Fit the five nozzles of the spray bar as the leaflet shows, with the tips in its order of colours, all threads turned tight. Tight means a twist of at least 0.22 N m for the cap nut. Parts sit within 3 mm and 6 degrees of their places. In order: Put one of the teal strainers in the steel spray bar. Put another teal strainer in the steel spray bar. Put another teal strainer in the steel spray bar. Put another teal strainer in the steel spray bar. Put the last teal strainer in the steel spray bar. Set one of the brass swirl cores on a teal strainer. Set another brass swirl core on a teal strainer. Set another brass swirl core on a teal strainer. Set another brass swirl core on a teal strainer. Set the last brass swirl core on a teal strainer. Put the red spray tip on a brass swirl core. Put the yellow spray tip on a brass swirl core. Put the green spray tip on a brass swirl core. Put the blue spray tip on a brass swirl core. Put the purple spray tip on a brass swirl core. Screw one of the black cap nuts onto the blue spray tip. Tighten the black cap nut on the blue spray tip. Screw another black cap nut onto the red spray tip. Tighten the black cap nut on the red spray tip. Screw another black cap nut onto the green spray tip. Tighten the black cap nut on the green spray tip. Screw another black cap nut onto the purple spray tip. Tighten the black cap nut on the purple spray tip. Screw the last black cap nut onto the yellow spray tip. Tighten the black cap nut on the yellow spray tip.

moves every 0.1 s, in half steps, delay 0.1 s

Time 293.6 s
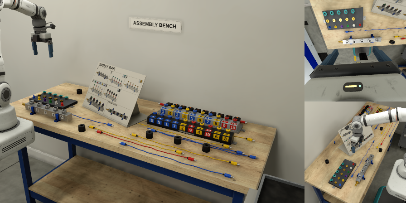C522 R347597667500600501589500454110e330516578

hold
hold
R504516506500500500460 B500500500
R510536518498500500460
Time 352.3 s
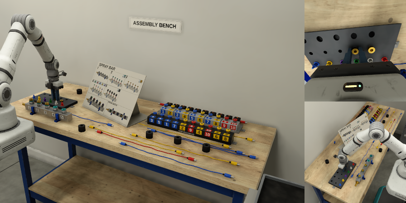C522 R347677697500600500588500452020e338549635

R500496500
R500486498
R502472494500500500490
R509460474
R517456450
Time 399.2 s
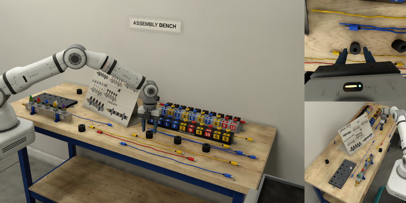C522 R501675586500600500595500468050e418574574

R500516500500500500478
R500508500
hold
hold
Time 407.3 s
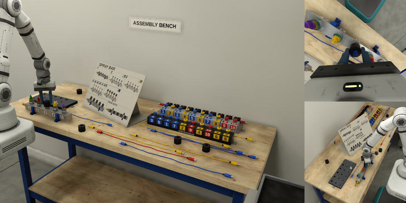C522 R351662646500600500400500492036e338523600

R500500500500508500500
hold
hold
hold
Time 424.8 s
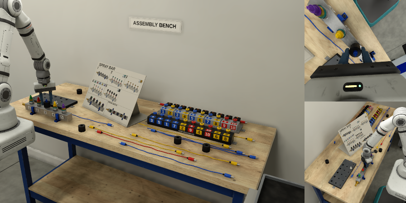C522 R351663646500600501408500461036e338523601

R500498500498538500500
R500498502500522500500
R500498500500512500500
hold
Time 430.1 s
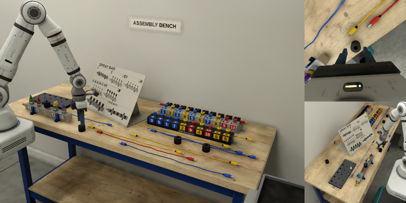C522 R411671601500600500544500410050e373528583

R500500500
R502510500
R502522498
R502530498
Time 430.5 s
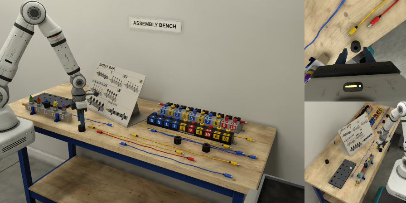C522 R411671601500600500544500410050e373529583

R500530498
R500522500
R500514500500500500478
R500506500
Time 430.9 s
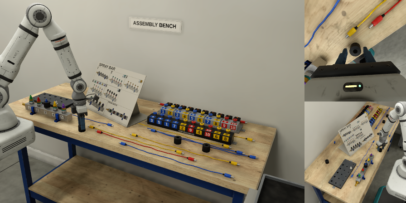C522 R411677601500600500544500410050e378532585

hold
hold
R500500500
hold
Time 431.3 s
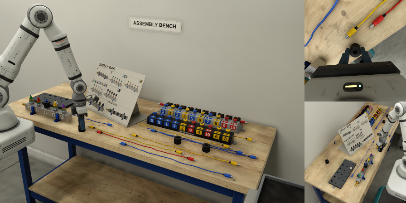C522 R411678601500600500544500410035e379533586

R500498500500498500500
R500486500500484500500
R498470502500464500490
R488442508500436500500
R472420519500414500500
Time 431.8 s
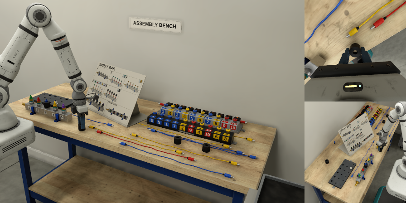C522 R411675601500600500553500415035e377531585

R451410533500396500500
R433416543500386502500
R421430554500380502500
R413440558500380502500
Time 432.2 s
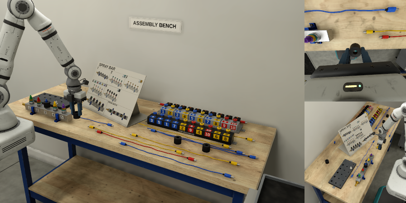C522 R402659607501600500594499467035e359522581

R407450562500380502500
R405458564500380502500
R405466566502380502500
R403472568502380502500
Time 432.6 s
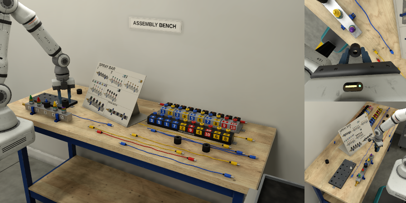C522 R385648620500600499588500548035e343517578

R401476568500380502500
R399482570500380502500
R399488570500380502500
R399494570502380502500
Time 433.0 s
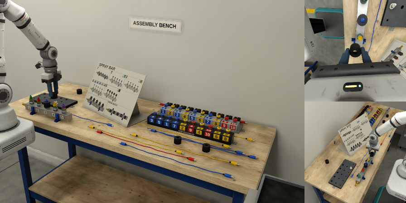C522 R366643633501600499524500597035e336516577

R399502570502380502500
R403512568500382502500
R417526558500388502500
R437534545500398502500
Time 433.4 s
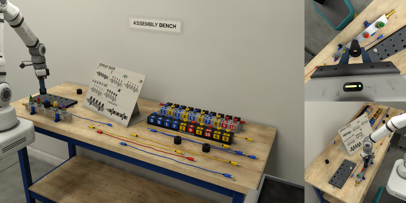C522 R346643647501600500445501583035e332517584

R463534529500420502500
R482528514500446502500
R494518506500472502500
hold
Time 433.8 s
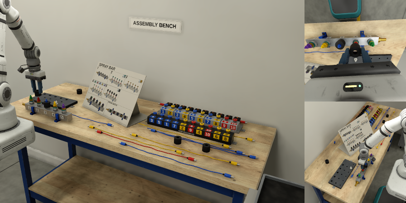C522 R337649654501600500408501540035e330520593

hold
hold
R500510498
R500520498
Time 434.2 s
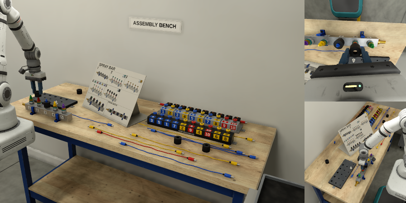C522 R337650654500600500407500536035e330520594

R500530498
R500532500
R500532500
R500528500
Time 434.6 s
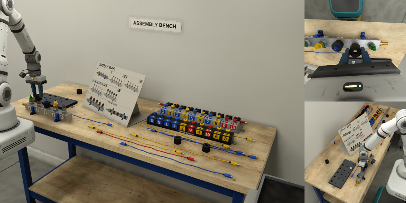C522 R337656654500600500407500536035e331522598

R500522498
R500516500
R500512500
R500512500
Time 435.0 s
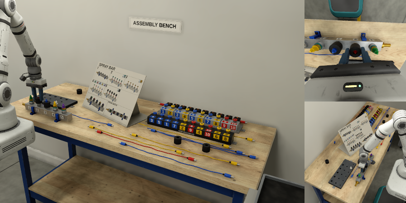C522 R337660654500600500407500536035e331524602

R500510500
R500508500502508500500
R500506500500550500500
R500506500500596500500
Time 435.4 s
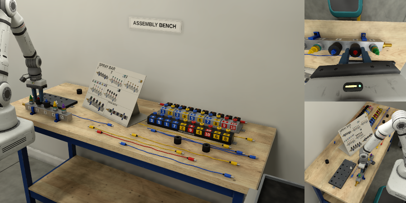C522 R337661654500600500408500540035e331524604

R500506500500624500500
R500506500500630500500
R500506500500632498500
R500506500500632498500
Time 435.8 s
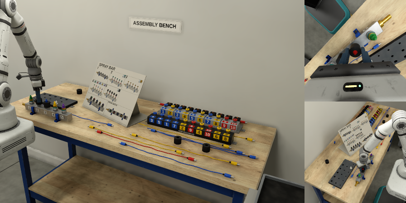C522 R337661654500600500467500594035e331524604

R500506500500632498500
R500506500500632500500
R500506500500630500500
R500506500500630498500
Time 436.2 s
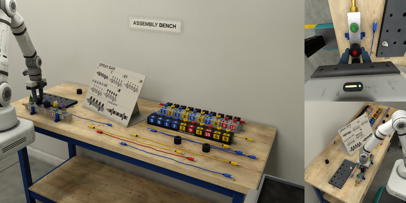C522 R337662654500600501553500585035e331524604

R500504500500632498500
R500504500500632500500
R500504500500632500500
R500504498498632500500
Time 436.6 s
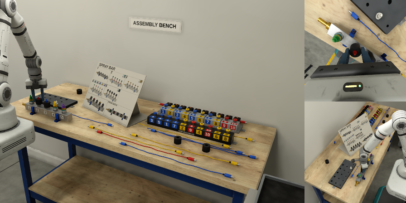C522 R337662654500600501599500512035e331524604

R498504498498632500500
R498504498500632498500
R498504500500632498500
R498504500498632500500
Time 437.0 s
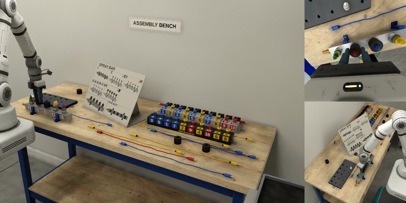C522 R337662654500600501571500430035e331524604

R498504500498632500500
R498504500498630500500
R498504500498630500500
R498504500498632500500
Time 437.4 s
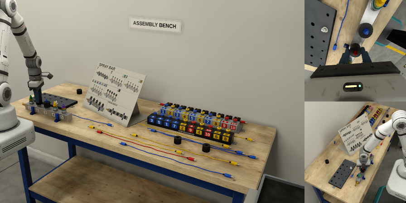C522 R337662654500600501490501400035e331524604

R498504500498632500500
R498504500498632500500
R498502500500632500500
R498502500500624500500
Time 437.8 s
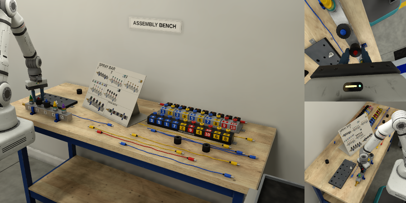C522 R337662654500600500416500446035e331524604

R498502500498582500500
R498502500498536500500
hold
hold
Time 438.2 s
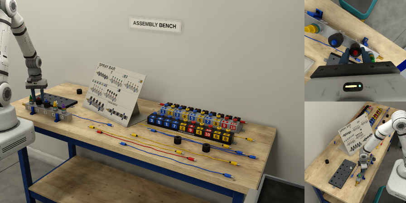C522 R337662654500600500400500490035e331524604

R500502500500500500510
R500500500500492500509
R500500500498450500500
R500500500498404500500
R500500500500376502500
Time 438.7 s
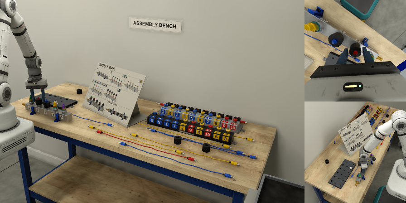C522 R337662654500600500401500486045e331524604

R500500500500370502500
R500500500500370500500
R500500500500370500500
R500498500500370502500
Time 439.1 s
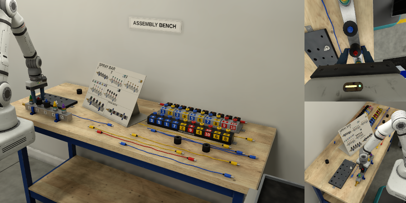C522 R337662654500600500453500412044e331524604

R500498498500370502500
R500500500500370500500
R500500500500370500500
R500500500500370500500
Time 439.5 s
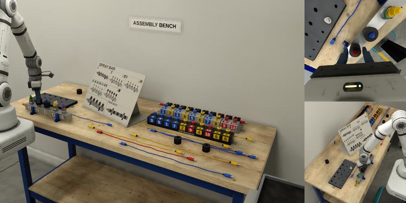C522 R337662654500600500540500408044e331524604

R500500500500370500500
R500500500500370500500
R500500500498370500500
R500500500498370500500
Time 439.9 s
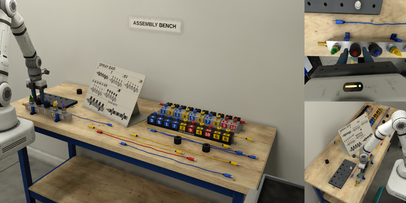C522 R337662654500600500596500473044e331524604

R500500500500370502500
R500500500500370502500
R500500498500370500500
R500500500500368500500
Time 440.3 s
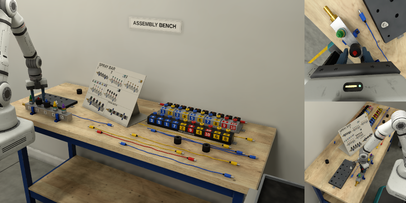C522 R337662654500600500581500558044e332524604

R500500500500368500500
R500500500500370502500
R500500500500378502484
R500498500500420500500
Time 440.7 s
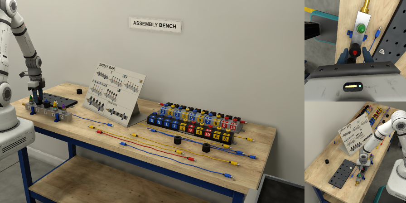C522 R337662654500600500504500600044e331524604

R500498500500466500500
hold
R500498500500508500500
R500498500500550500500
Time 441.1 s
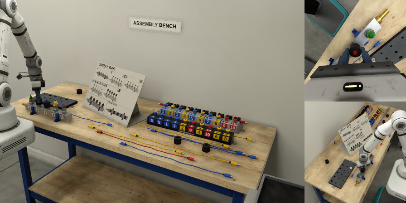C522 R337662654500600500469500595036e331524604

R500500500500596500490
R500500500500624498500
R500500500500630498500
R500500500500630498500
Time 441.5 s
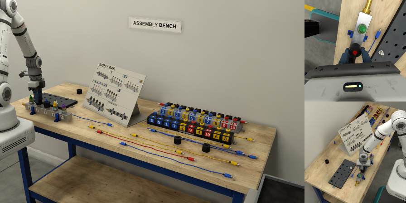C522 R337662654500600500522500598036e332524604

R500498500500630500500
R500498500500630498500
R500498500500632498500
R500498500500632498500
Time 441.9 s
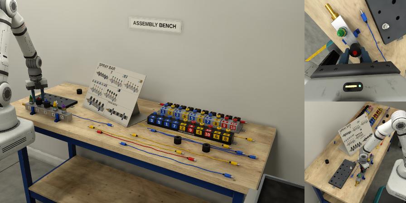C522 R337662654500600500590500544036e331524604

R500498500500630498500
R500498500500630498500
R500498500500630498500
R500498500500630498500
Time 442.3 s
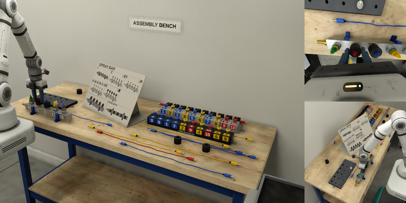C522 R337662654500600500595500467036e332525604

R500498500500630498500
R500498500500630498500
R500498500498630498500
R500498500498630498500
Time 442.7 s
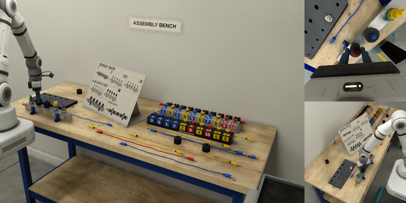C522 R337662654499600501523501403036e332524604

R500498500498632498500
R500498500500632498500
R500498500500630500500
R500498500500630500500
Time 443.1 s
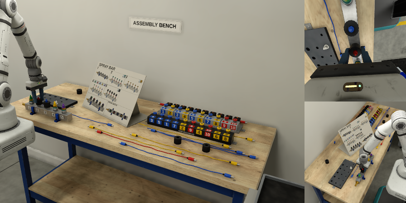C522 R337662654500600500447500415036e331524604

R500498500500622500500
R500498500500582500500
hold
hold
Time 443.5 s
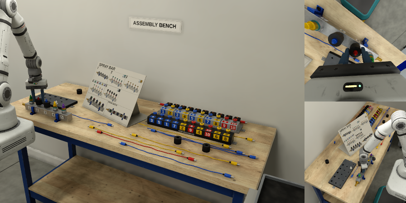C522 R337662654500600500401500488036e332525604

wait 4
R500496498
hold
hold
R500496498500500500510
R500496500500500500508
hold
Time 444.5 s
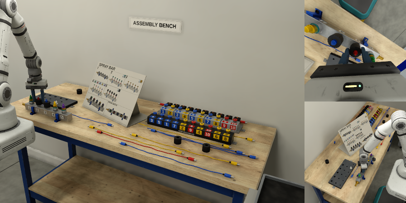C522 R337662654500600500400500490037e332524604

hold
R500500500500474500500
R500500500500426500500
R500500498500388500500
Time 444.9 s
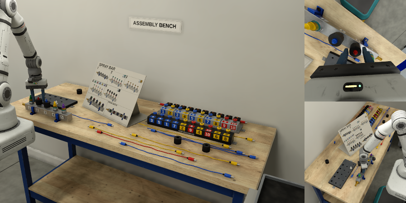C522 R337662654500600500402500479044e331524604

R500500498500372500500
R500500500500370500500
R500500500500368500500
R500500500500368500500
